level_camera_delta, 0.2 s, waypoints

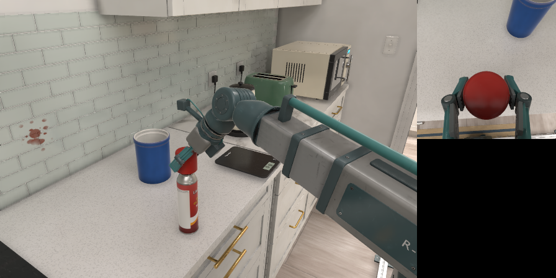R -65 380 686, -52 78 36, 57 0 82, 55. Base. Camera 595, 0 42 91, 100 0 0

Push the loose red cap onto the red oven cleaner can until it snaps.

R501516501500504500487
